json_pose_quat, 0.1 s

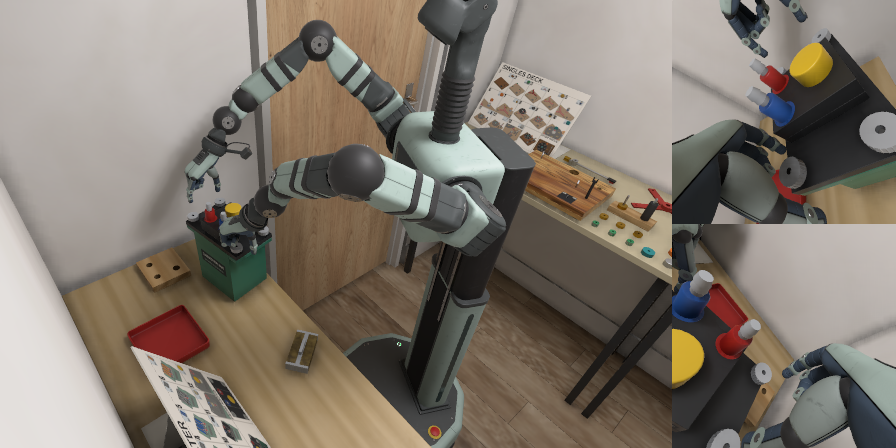R 597 -196 257, 0 0 -100, 88 47 0, 45, tips 12 0 105, 12 78 105, 5 37 62, -8 34 55. L 525 -25 214, 0 -1 -100, -86 51 0, 44, tips 13 -1 105, 12 -78 106, 6 -37 62, -9 -34 55. Base. Camera 522 793 974, -21 -73 -65, -97 23 6
{"right": {"position": [0.597, -0.196, 0.257], "rotation": [0.000, -0.514, -0.858, 0.002], "gripper": 0.045, "thumb": [0.012, 0.000, 0.105], "index": [0.012, 0.078, 0.105], "middle": [0.005, 0.037, 0.062], "ring": [-0.008, 0.034, 0.055]}, "left": {"position": [0.525, -0.025, 0.214], "rotation": [0.003, 0.497, -0.868, 0.003], "gripper": 0.044, "thumb": [0.013, -0.001, 0.105], "index": [0.012, -0.078, 0.106], "middle": [0.006, -0.037, 0.062], "ring": [-0.009, -0.034, 0.055]}, "base": [0.000, 0.000, 0.000]}

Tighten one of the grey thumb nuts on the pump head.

{"right": {"position": [0.585, -0.207, 0.264], "rotation": [0.003, -0.445, -0.896, 0.003], "thumb": [0.013, 0.001, 0.105], "index": [0.013, 0.078, 0.105], "ring": [-0.008, 0.034, 0.054]}, "left": {"position": [0.522, -0.024, 0.215], "rotation": [0.001, 0.533, -0.846, 0.003], "gripper": 0.045, "index": [0.013, -0.078, 0.105]}}
